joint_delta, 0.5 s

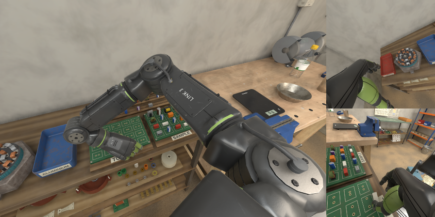R joints 94 15 -119 89 105 -105 -126, 405 -176 43, 21 -40 -89, -90 -43 -1, 29, tips 15 17 124, 15 78 125, 6 44 74, -10 40 66, -21 39 60. L joints -10 118 26 105 103 -62 29, 461 373 329, 0 0 -100, -100 0 0, 96, tips 15 12 123, 21 -106 124, 4 -106 125, -13 -107 122, -28 -104 102. Torso joints 441. Base. Head -42 43. Camera 85 -52 553, 54 -48 -69, -66 -75 0

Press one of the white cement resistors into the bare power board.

R516422410663288493514499t500500500i500500500m500500500r500500500l500500500 L499501501499501500500500 B500500500
